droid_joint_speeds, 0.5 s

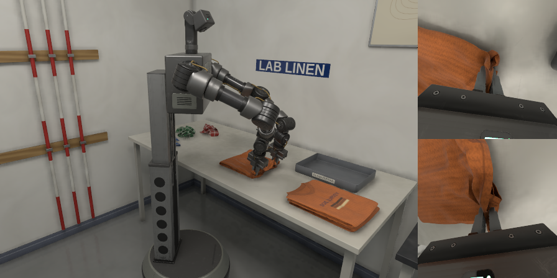R joints 68 4 -121 83 -39 -9 -65, 404 18 33, -10 30 -95, 76 -60 -27, 9. L joints 66 -2 -113 44 -75 -10 13, 527 171 32, -7 33 -94, 76 -59 -26, 8. Torso joints 904. Base. Camera 316 -1484 736, -11 94 -32, 99 12 1

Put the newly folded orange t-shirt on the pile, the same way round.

[0.22, -0.05, 0.07, 0.34, -0.25, -0.18, 0.37, 0.95, 0.30, 0.28, -0.07, 0.84, 0.04, -0.02, 0.47, 0.96, -0.002, 0.000, 0.000, 0.000]
